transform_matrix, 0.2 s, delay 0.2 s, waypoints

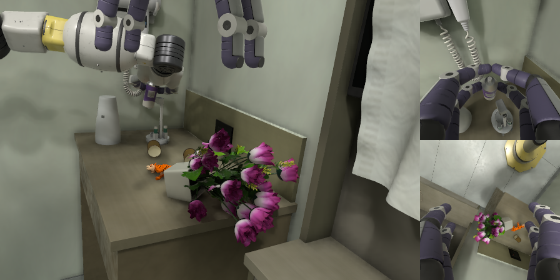R 589 -437 379, 0 0 -100, -14 99 0, 202, tips 29 -117 235, 29 116 235, -29 116 235, -29 -116 235. L 1034 169 230, 48 81 -34, 82 -55 -15, 0, tips 29 15 228, 29 -8 225, -29 -32 234, -29 31 234. Camera 273 -794 384, 73 62 -29, 67 -74 9
right matrix: -0.990 -0.142 0.000 0.589 -0.142 0.990 0.000 -0.437 0.000 0.000 -1.000 0.379; gripper: 0.202; thumb: 0.029 -0.117 0.235; index: 0.029 0.116 0.235; middle: -0.029 0.116 0.235; ring: -0.029 -0.116 0.235
left matrix: 0.315 0.819 0.481 1.034 0.207 -0.553 0.807 0.169 0.926 -0.154 -0.344 0.230; gripper: 0.000; thumb: 0.029 0.015 0.228; index: 0.029 -0.008 0.225; middle: -0.029 -0.032 0.234; ring: -0.029 0.031 0.234

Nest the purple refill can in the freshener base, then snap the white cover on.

right matrix: -0.990 -0.142 0.000 0.588 -0.142 0.990 0.001 -0.437 0.000 0.001 -1.000 0.379
left matrix: 0.358 0.762 0.540 1.059 0.199 -0.627 0.753 0.164 0.912 -0.162 -0.376 0.205; thumb: 0.029 0.010 0.225; index: 0.029 -0.001 0.222; middle: -0.029 0.002 0.220; ring: -0.029 -0.003 0.220
